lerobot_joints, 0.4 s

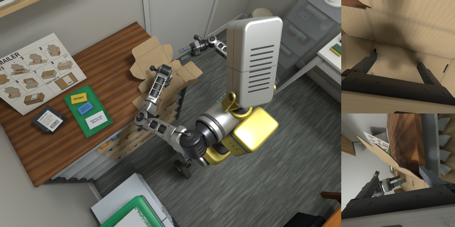R joints 23 36 -17 75 111 -65 -1, 525 -198 941, 35 89 -28, 6 -32 -95, 110. L joints 54 14 -70 86 47 -92 61, 464 27 876, 15 0 -99, -3 -100 0, 110. Torso joints 474. Base. Camera 27 400 1921, 23 -26 -94, -66 -75 5
{"right_j1.pos": 23.3, "right_j2.pos": 36.1, "right_j3.pos": -17.3, "right_j4.pos": 74.5, "right_j5.pos": 111.3, "right_j6.pos": -65.4, "right_j7.pos": -1.5, "right_grip.pos": 100, "left_j1.pos": 54.2, "left_j2.pos": 14.2, "left_j3.pos": -69.5, "left_j4.pos": 86.1, "left_j5.pos": 47.1, "left_j6.pos": -92.5, "left_j7.pos": 61.2, "left_grip.pos": 100, "t1.pos": 473.5, "forward.pos": 0.0, "left.pos": 0.0, "turn_left.pos": 0.0}

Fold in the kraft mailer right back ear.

{"right_j1.pos": 27.8, "right_j2.pos": 33.8, "right_j3.pos": -20.2, "right_j4.pos": 70.1, "right_j5.pos": 110.5, "right_j6.pos": -69.7, "right_j7.pos": -3.5, "right_grip.pos": 100, "left_j1.pos": 53.9, "left_j2.pos": 13.8, "left_j3.pos": -70.6, "left_j4.pos": 84.9, "left_j5.pos": 46.5, "left_j6.pos": -92.5, "left_j7.pos": 60.9, "left_grip.pos": 100, "t1.pos": 472.9, "forward.pos": 0.0, "left.pos": 0.0, "turn_left.pos": 0.0}
